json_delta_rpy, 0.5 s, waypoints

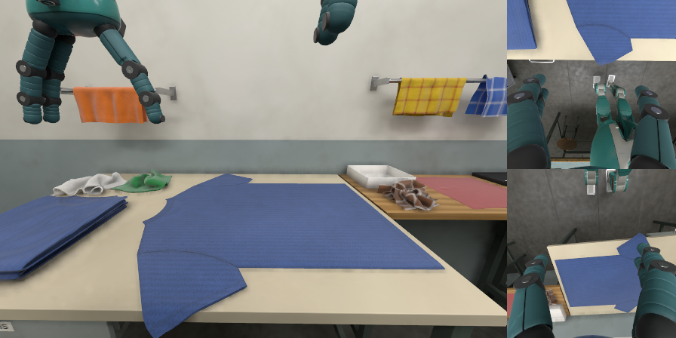R 355 -111 1149, 0 0 -100, 0 100 0, 126, tips 0 -75 146, 12 74 147, -12 74 147. L 459 216 1088, 0 0 -100, 0 -100 0, 126, tips 0 75 145, 12 -74 147, -12 -74 147. Base. Head 3 16. Camera 202 5 1090, 96 5 -28, 5 -100 0

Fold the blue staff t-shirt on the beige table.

{"right": {"position": {"x": -0.3, "y": 0.3, "z": 0.1}}, "left": {"position": {"x": -0.3, "y": 0.3, "z": 0.1}}, "base": {"forward": 34.8, "left": -63.9, "turn_left": 0.8}}
